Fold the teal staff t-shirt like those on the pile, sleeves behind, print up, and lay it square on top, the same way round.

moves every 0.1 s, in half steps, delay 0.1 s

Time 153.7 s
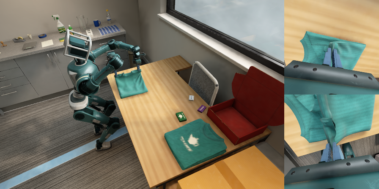C542 R418730574502600493531492405009e441654509 L472730593503600492531491405006e410678640

R491526526490500496500 L493524524488500498500
R493528526488500496500 L491526526488500496500
R493528526488500496500 L491528526486500495500
R491526526488500496500 L491528526486500495500
R491528524488500496500 L493528526486500495500
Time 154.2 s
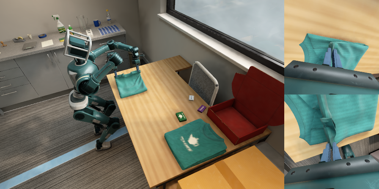C542 R416738582506598481531480407009e438656525 L470738600506598480531479407006e405685651

R493530522488500496500 L493528524486500495500
R493528522488500496500 L493528522486500495500
R493526522488500496500 L493528522488500496500
R493528520488500496500 L493526520488500496500
R493528518488500498500 L493526518488500496500
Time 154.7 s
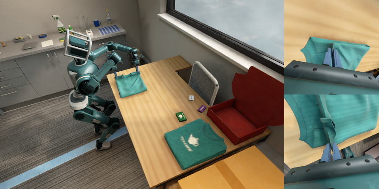C542 R414745588510595470529468410008e433662539 L468745606511594468529466411006e398692661

R495526516488500498500e489534536 L493526518488500496500
R497524514490500496500e493538532 L495524516488500496500
R495522514492500496500e495538528 L495522514488500498500
R496520512492500496500e499544522 L496520512490500498500
R496518510492500498500e505554518 L498518510492500498500
